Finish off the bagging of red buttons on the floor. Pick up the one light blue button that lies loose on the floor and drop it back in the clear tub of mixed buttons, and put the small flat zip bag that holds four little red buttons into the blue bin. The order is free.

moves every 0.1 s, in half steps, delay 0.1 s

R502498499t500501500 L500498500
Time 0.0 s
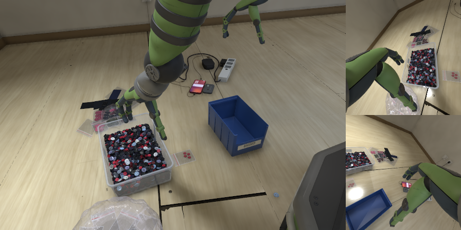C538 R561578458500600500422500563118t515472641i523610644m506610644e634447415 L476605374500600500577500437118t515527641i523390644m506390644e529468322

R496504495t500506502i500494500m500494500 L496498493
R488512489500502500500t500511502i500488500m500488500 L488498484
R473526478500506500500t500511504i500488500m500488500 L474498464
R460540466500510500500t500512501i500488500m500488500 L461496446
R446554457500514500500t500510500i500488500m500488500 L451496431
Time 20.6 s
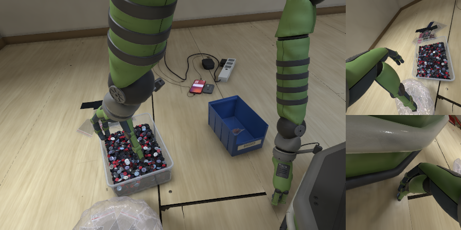C538 R580678365510598518459520411008t515530646i524553643m506553644e583528407 L463604356500600500577500437118t515527641i523390644m506390644e516466305

R504504507481500509500
R505500509482500510500
R502500509488500508500
hold
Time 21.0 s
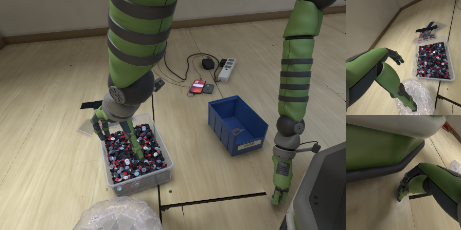C538 R581679365507599509458511410010t515528646i524553643m506554644e598535421 L463604356500600500577500437118t515527641i523390644m506390644e516467305

Rt500501500
hold
Rm500498499
hold
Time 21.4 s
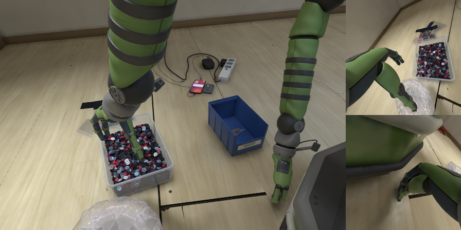C538 R580680366504600507458508410010t515528646i524553643m506554644e604537425 L463604356500600500577500437118t515527641i523390644m506390644e516467305

Rt500502500
Rm500498499
hold
Rm500497499
Rt500501500i500498500m500499500
Ri500496500
Rt499500500i500495500
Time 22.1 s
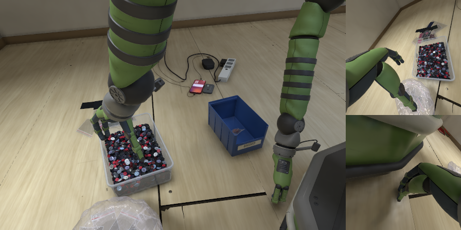C538 R580680366505600507458508410010t515528646i524553643m506554644e604538425 L463604356500600500577500437118t515527641i523390644m506390644e516466305

Ri500495500
Ri499495500
Rt501504500i499499499
Rt501508500i499499499m500498499
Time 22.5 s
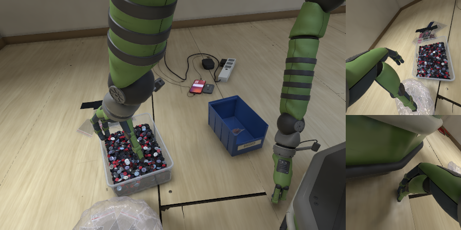C538 R580680366505600506458508410008t514527646i524547644m506554644e604538425 L463604356500600500577500437118t515527641i523390644m506390644e516466305

Ri499500499
Rm500497499
hold
R500498500i500498499
R497488500
R494474500
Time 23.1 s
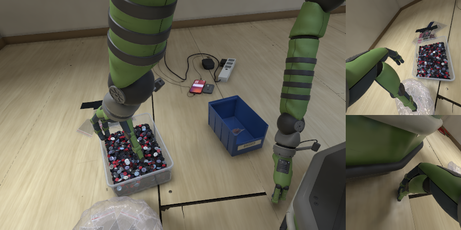C538 R581679366505600507458508410007t515529646i523547643m506554644e604537425 L463604356500600500577500437118t515527641i523390644m506390644e516467305

R492450499m500496498
R489432499t500504500i500498500
R487430498m500498500
R490442498t500503499i500498501m500497501
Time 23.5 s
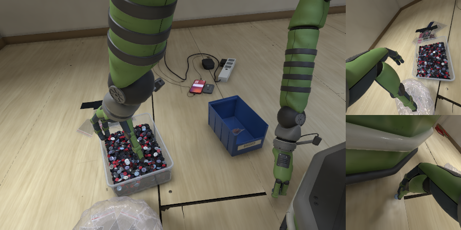C538 R579671366504600507458508410000t515534646i523546643m506550642e602530425 L463604356500600500577500437118t515527641i523390644m506390644e516466305

R495464497
Rm500496501
Rt500502500m500499500
Rt500504500i499496499
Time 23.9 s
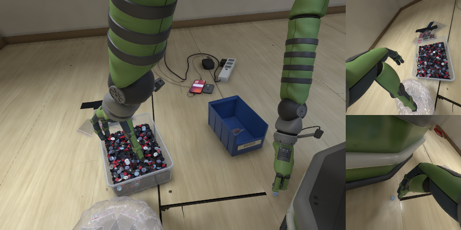C538 R578665366505600507458508410000t515535646i523546644m506547644e600523425 L463604356500600500577500437118t515527641i523390644m506390644e516466305

R500498500m500500499
hold
R502500499i499498499
R506500500501500502500t501500500i500501499m500502500
R508502501t500496500i500506499m500505500
Rt500494500i500507499m500506500
R503500500501500502500i500506500
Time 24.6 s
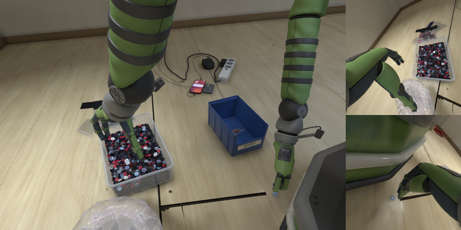C538 R579666366504600507458508410000t515534646i523547644m506549643e599522424 L463604356500600500577500437118t515527641i523390644m506390644e516466305

hold
hold
Rt500498500
hold
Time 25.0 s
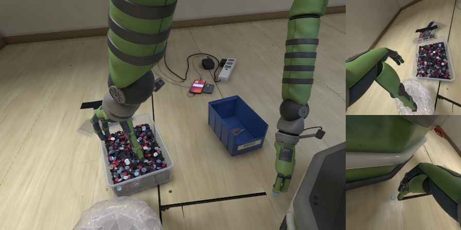C538 R579666366504600507458508410008t515530646i523553644m506553643e598522423 L463604356500600500577500437118t515527641i523390644m506390644e516466305

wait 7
R500516497506500498500
R500536494513500494500
R499554493518500493500
R499562496519500491500
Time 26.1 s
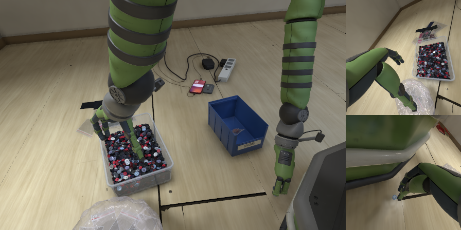C538 R579669365506599511458513410008t515530646i523553644m506553643e593522419 L463604356500600500577500437118t515527641i523390644m506390644e516466305

R499554498515500495500
R499542498
R501530504501500502500
R502522506494500502500
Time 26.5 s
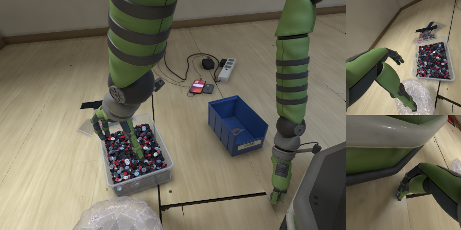C538 R579678366509598519459520411008t515530646i523553644m506553643e582527406 L463604356500600500577500437118t515527641i523390644m506390644e516466305

R505512509487500506500e570536574
R506504510481500509500e614552607
R506504513481500509500e618550602
Re586538568
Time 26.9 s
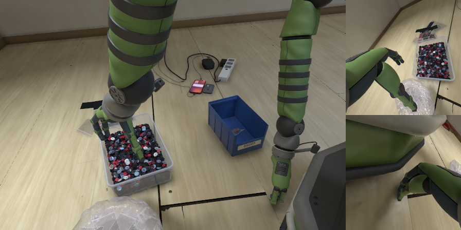C538 R579679366505599511458512410008t514530646i523552644m506553643e591532415 L463605356500600500577500437118t515527641i523390644m506390644e516467305

Rt501499500
hold
hold
Rt501500500
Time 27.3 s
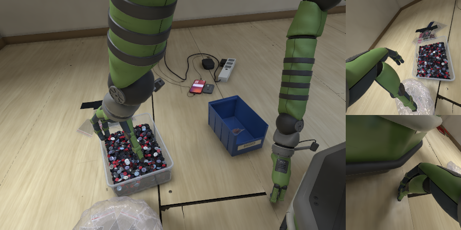C538 R579680367504600507458508410009t515529646i523552643m506553643e601536423 L463604356500600500577500437118t515527641i523390644m506390644e516467305

Rt500505500i500496501m500496501
hold
Ri500496500m500495500
Rt500499500m500494500
